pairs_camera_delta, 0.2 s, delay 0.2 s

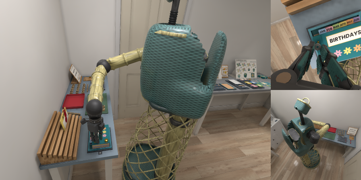R -232 291 843, -8 86 50, 37 -44 82, 16. Base. Camera 1596, 8 -86 -50

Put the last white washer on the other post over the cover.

position x=-3 y=+10 z=+10 grip=-16 | base forward=+0 left=+0 turn_left=+0.0
